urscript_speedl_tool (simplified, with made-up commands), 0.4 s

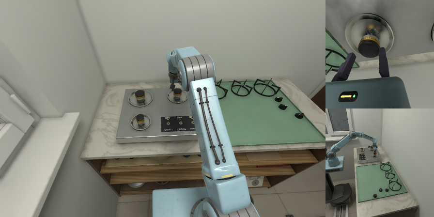R 66 553 680, 0 100 -1, -100 0 -5, 60. Base. Camera 1542, 0 73 68, 100 0 0

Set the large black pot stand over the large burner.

speedl(in_tool([-0.040, -0.140, -0.050, 0.01, -0.17, 0.38]), a=5)
rq_move(185)
set_base([0.000, 0.000, 0.000])
